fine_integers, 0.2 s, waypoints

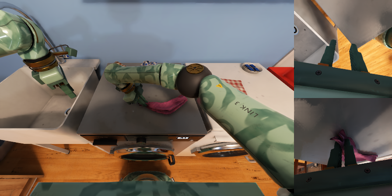R 472 12 868, -10 -55 -83, 97 -23 4, 8. L 434 308 1000, 0 -1 -100, -79 -62 1, 30. Base. Head 0 52. Camera 170 0 1297, 62 0 -78, 0 -100 0
47249,1220,86794,21137,16449,-6091,764,43403,30800,100048,28171,-13695,-13,3039,0,0,0,10,9020

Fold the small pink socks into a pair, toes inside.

47096,1241,86543,21135,16450,-6099,268,43435,30834,100030,28170,-13694,-15,3039,-6,-8,-1,39,9017
